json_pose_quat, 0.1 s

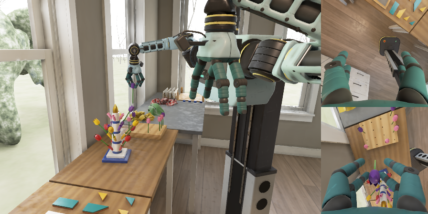R 287 -623 380, -4 -20 -98, -71 69 -11, 40, tips 19 -28 131, 19 28 131, -19 19 131, -19 -18 132. L 297 331 502, 0 0 -100, 0 -100 0, 112, tips 19 66 131, 19 -66 131, -19 -66 131, -19 66 131. Base. Camera 537 721 604, -29 -92 -26, -95 30 1
{"right": {"position": [0.287, -0.623, 0.380], "rotation": [0.054, 0.383, -0.918, 0.084], "gripper": 0.040, "thumb": [0.019, -0.028, 0.131], "index": [0.019, 0.028, 0.131], "middle": [-0.019, 0.019, 0.131], "ring": [-0.019, -0.018, 0.132]}, "left": {"position": [0.297, 0.331, 0.502], "rotation": [0.002, -1.000, 0.000, 0.001], "gripper": 0.112, "thumb": [0.019, 0.066, 0.131], "index": [0.019, -0.066, 0.131], "middle": [-0.019, -0.066, 0.131], "ring": [-0.019, 0.066, 0.131]}, "base": [0.000, 0.000, 0.000]}

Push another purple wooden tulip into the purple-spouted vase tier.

{"right": {"position": [0.318, -0.568, 0.414], "rotation": [0.048, 0.382, -0.913, 0.133], "gripper": 0.041, "thumb": [0.018, -0.028, 0.131], "index": [0.019, 0.029, 0.131], "middle": [-0.019, 0.003, 0.126], "ring": [-0.019, -0.003, 0.126]}, "left": {"rotation": [0.001, -1.000, 0.000, 0.000]}}
